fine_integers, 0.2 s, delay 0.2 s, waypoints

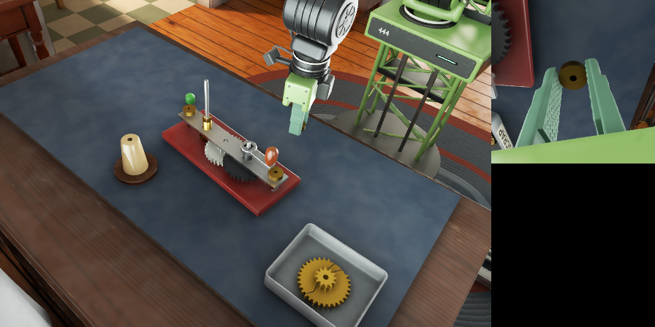R 788 84 83, 0 0 -100, -94 -35 0, 27. Camera 1302 413 606, -51 -46 -73, -71 71 5
78840,8355,8278,25765,-17964,-57,2651

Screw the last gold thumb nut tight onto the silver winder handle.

84330,6868,9597,29587,-10556,-5,37
